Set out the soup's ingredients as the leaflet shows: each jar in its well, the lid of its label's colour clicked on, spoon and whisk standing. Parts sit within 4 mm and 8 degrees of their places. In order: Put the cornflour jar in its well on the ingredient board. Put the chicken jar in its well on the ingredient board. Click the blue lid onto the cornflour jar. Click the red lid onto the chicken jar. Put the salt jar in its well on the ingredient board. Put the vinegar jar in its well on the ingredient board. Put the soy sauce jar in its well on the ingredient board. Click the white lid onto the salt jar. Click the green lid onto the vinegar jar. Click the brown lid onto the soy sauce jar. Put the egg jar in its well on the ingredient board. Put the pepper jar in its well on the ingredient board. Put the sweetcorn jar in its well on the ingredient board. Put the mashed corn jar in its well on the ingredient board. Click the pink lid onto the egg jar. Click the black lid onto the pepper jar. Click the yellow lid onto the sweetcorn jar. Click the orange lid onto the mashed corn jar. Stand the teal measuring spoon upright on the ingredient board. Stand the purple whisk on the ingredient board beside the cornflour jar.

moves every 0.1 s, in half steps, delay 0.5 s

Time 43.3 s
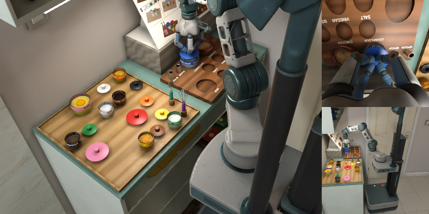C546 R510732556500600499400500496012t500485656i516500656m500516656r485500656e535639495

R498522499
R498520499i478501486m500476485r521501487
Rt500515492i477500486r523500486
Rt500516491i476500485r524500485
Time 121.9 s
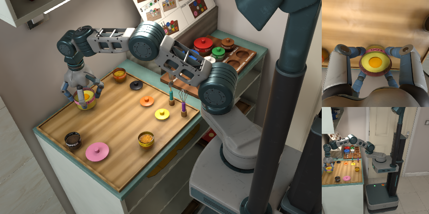C546 R405736498494600504401495486077t500452657i548500657m500548657r452500657e476658473

R605484536
R607484536
R606484535
R607486533
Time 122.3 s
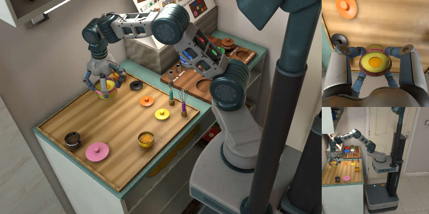C546 R427732506494600504401495486077t500452657i548500657m500548657r452500657e495647477

R608490529
R610492522
R612496516
R612500512
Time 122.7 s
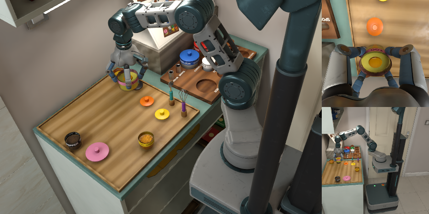C546 R449729514494600504401495486077t500452657i548500657m500548657r452500657e513640479

R611504506e577490482
R612506499
R611510494
R609514490
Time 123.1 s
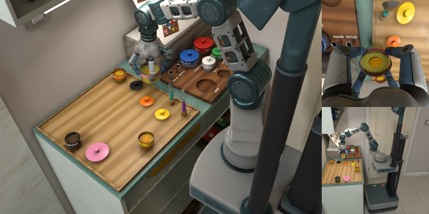C546 R472727520494600504401495486077t500452657i548500657m500548657r452500657e530635478

R605518487
R601522484
R581528484
R553532489
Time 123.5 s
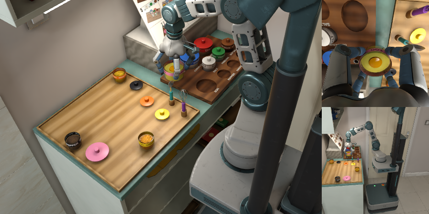C546 R495728522494600504401495486077t500452657i548500657m500548657r452500657e546632474

R526526494
hold
R502500501
hold
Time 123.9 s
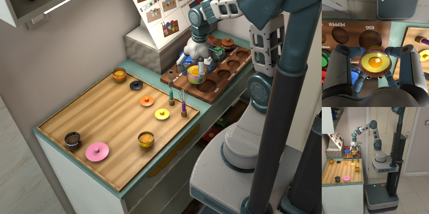C546 R518732519494600504401495486077t500452657i548500657m500548657r452500657e559630467

hold
R500506500
R499512502
R500516500
